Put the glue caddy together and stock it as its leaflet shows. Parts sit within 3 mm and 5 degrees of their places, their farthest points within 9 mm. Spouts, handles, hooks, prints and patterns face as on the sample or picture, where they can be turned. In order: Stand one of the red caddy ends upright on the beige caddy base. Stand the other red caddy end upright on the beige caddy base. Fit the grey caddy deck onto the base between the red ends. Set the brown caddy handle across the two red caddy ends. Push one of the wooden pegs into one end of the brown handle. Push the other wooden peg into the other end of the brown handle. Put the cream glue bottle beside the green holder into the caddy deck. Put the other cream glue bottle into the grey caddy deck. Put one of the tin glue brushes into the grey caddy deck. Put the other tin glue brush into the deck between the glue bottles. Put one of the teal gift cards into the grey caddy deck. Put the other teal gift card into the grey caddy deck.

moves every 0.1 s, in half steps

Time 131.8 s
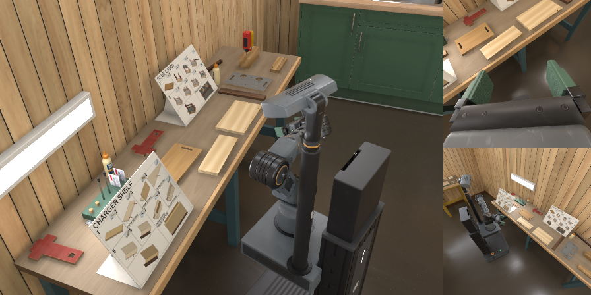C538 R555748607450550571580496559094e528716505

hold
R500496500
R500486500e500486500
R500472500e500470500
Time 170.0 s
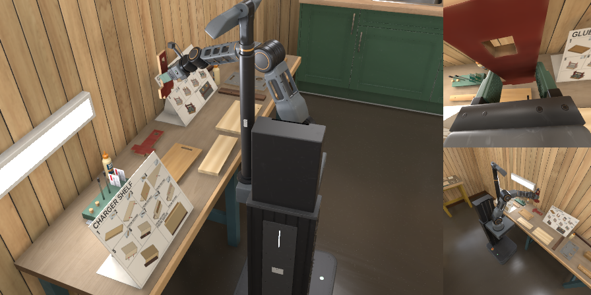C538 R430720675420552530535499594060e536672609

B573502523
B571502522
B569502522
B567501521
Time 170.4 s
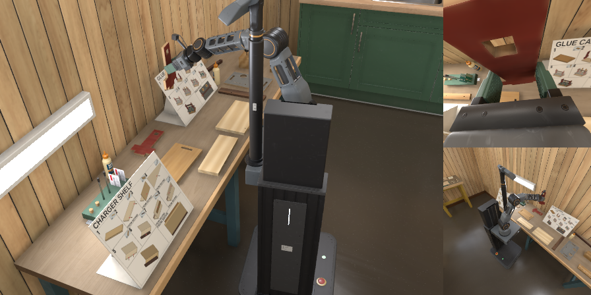C538 R432720695418552524528499596060e542672636

B565501520
B563501520
B561502521
B559501519
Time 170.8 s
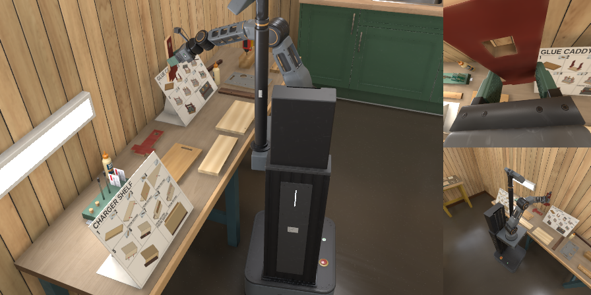C538 R433720712417552519522499598060e546672660

B557501517
B554501516
B551501517
B548501515
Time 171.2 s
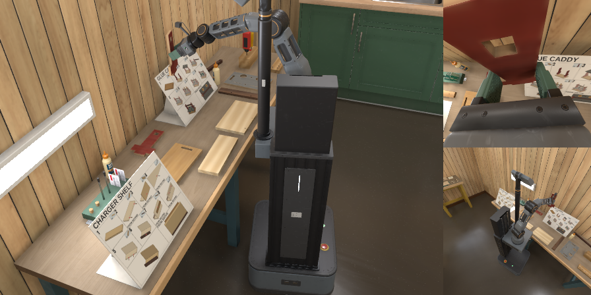C538 R433720727416552515517499598060e549672682

B546501514
B543501514
B540501512
B536501510
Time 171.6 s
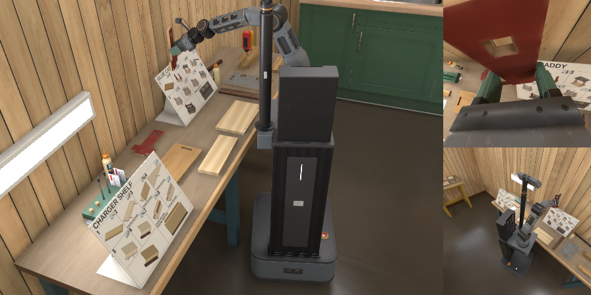C538 R432720738415552511513499599060e550672699

R502498499 B533500509
B530500508
B527500508
B524500507
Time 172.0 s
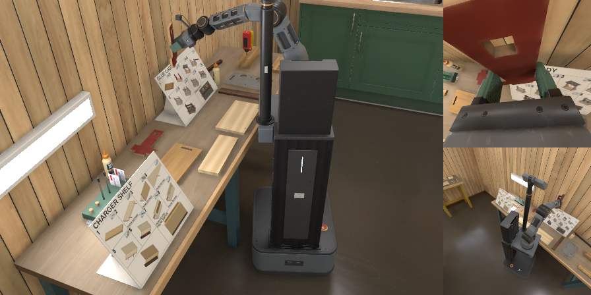C538 R431720747415552509510499599060e550672711

B520500506
B517500506
B513500506
B510500504
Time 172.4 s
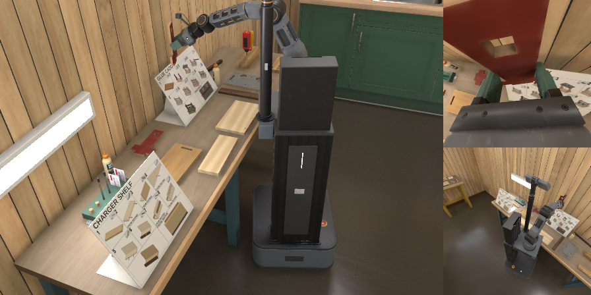C538 R431720752415552508509499600060e550672718

B506500503
hold
B502500506
B505500512
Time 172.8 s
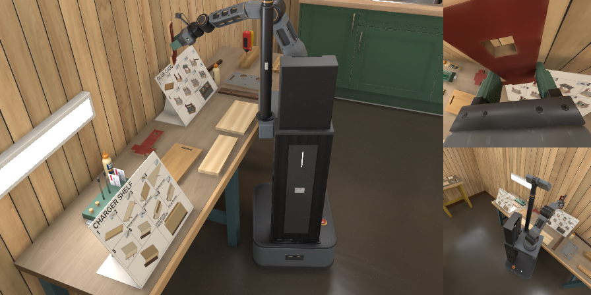C538 R431720751415552507508499600060e550672719

B510500521
R500500500 B514501529
B517501537
B521501543
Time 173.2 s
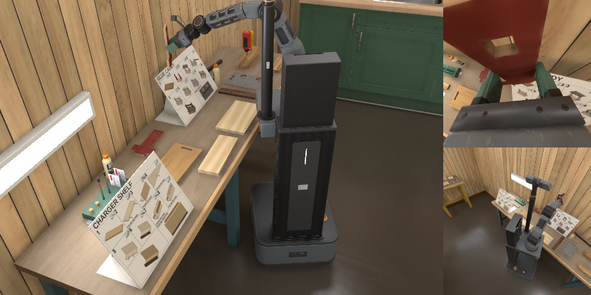C538 R426720743415552499499499600060e548672722

B525501549
R500498500 B528502557
B531502563
B534502568
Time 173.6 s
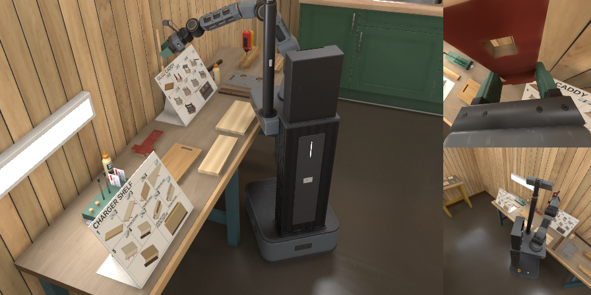C538 R419720726416552484481499598060e543672727

B536502572
R500500502 B537503578
B539503581
B540503583
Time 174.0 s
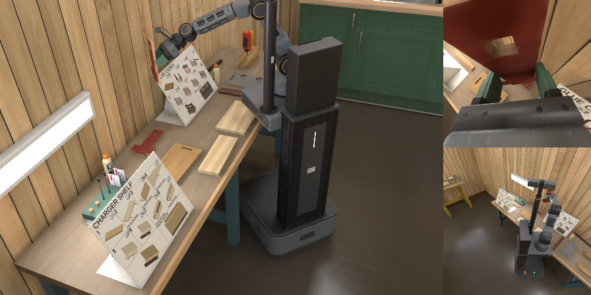C538 R414720704422552466459499591060e535672733

B541503583
B541504585
B540504585
B539504582
